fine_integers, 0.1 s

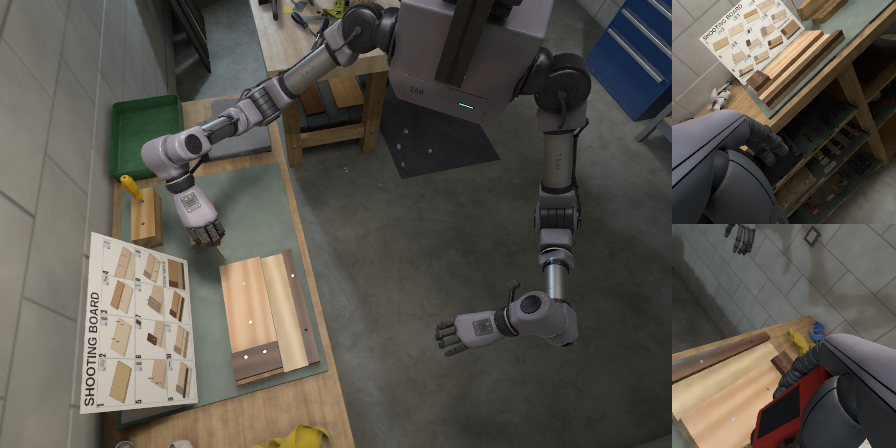R 527 -420 265, 5 3 -100, 50 86 5, 34, tips 2 20 123, 22 67 125, 5 72 126, -13 75 122, -32 65 110. L 488 250 161, 0 0 -100, -47 88 0, 88, tips 15 5 124, 25 -98 126, 5 -98 125, -15 -99 122, -38 -94 107. Base. Camera 831 33 1109, -46 -18 -87, -40 92 2
52710,-42040,26466,8054,29944,629,3447,209,2042,12257,2231,6749,12492,500,7228,12553,-1324,7459,12194,-3192,6548,10970,48785,24975,16140,7562,-30480,6,8806,1483,489,12421,2519,-9809,12556,500,-9826,12529,-1544,-9885,12175,-3787,-9355,10731,0,0,0

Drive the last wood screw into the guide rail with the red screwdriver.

54704,-37146,26568,7665,30071,629,2001,1079,5746,11079,2070,4982,11864,500,5928,12204,-1274,6909,12088,-3136,6557,10971,48799,24948,16140,7562,-30475,33,8817,1540,426,12458,2481,-9757,12557,500,-9843,12574,-1500,-9854,12172,-3857,-9623,10590,-5,8,0
